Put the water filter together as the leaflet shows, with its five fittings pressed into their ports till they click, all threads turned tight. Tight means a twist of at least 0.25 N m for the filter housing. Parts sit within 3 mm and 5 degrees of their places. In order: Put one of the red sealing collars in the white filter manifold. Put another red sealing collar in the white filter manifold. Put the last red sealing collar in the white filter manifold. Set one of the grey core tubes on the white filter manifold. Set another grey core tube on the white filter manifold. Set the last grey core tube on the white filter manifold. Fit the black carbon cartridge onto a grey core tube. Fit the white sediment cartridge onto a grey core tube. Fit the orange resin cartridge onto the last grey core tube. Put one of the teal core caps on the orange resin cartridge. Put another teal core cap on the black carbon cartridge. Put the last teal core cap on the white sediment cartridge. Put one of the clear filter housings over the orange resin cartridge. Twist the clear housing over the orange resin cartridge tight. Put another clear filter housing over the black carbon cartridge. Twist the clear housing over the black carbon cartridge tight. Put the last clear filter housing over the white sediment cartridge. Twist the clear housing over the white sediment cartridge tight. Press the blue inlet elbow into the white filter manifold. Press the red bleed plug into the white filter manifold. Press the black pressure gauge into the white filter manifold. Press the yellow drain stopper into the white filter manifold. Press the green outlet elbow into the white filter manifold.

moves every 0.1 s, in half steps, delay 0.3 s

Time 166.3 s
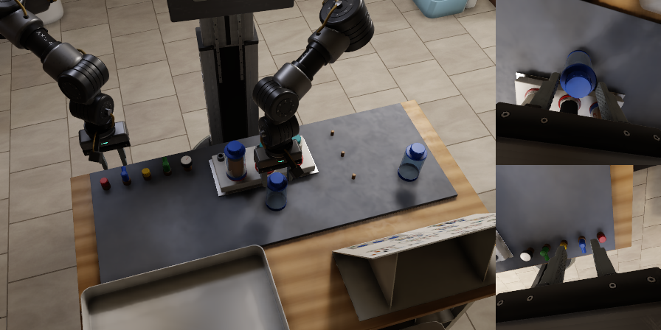C554 R413757439500600500403500474038e370660472 L517772435500600500404500474058e555677475

L500500500500500500460
L500500500500500500460
L499500502500500500463
hold
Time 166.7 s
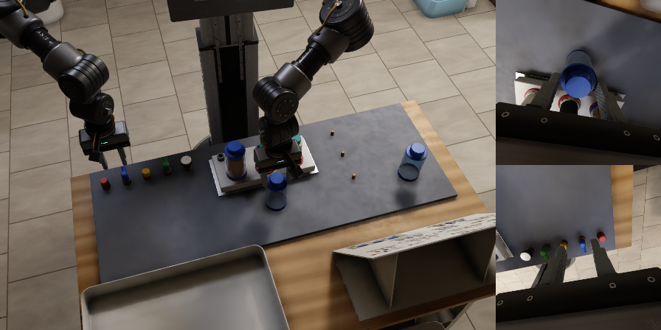C554 R413757439500600500403500474038e370660472 L517772435500600500404500474042e555677475

hold
L502500501
hold
hold
hold
